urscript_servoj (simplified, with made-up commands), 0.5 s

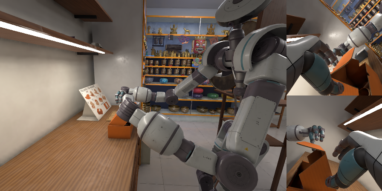R joints 44 29 -11 66 115 -89 -72, 714 -229 1010, -4 76 -65, 18 65 74, 66, tips 21 18 155, 30 104 155, 6 104 155. L joints 32 22 -20 102 95 -58 -69, 649 -17 1043, 31 -67 -68, 0 71 -70, 68, tips 22 -13 153, 30 -103 154, 6 -101 154. Torso joints 555. Base. Camera 528 796 1316, 1 -98 -22, -100 -2 3
right: servoj([0.7696, 0.4998, -0.1877, 1.1522, 2.0144, -1.5476, -1.2638])
right: rq_move(114)
right: set_thumb([0.021, 0.018, 0.155])
right: set_index([0.030, 0.104, 0.155])
right: set_middle([0.006, 0.104, 0.155])
left: servoj([0.5645, 0.3812, -0.3488, 1.7769, 1.6495, -1.0158, -1.2042])
left: rq_move(109)
left: set_thumb([0.022, -0.013, 0.153])
left: set_index([0.030, -0.103, 0.154])
left: set_middle([0.006, -0.101, 0.154])
set_torso([0.555])
set_base([0.000, 0.000, 0.0000])

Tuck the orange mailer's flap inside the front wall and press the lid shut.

right: servoj([0.8425, 0.4104, -0.1140, 0.8765, 2.0801, -1.6727, -1.6891])
right: rq_move(115)
right: set_thumb([0.020, 0.018, 0.155])
right: set_index([0.029, 0.103, 0.155])
right: set_middle([0.006, 0.103, 0.155])
left: servoj([0.3594, 0.3388, -0.3186, 2.0436, 1.2409, -0.7080, -0.8439])
left: rq_move(108)
left: set_thumb([0.021, -0.013, 0.154])
left: set_middle([0.006, -0.102, 0.154])
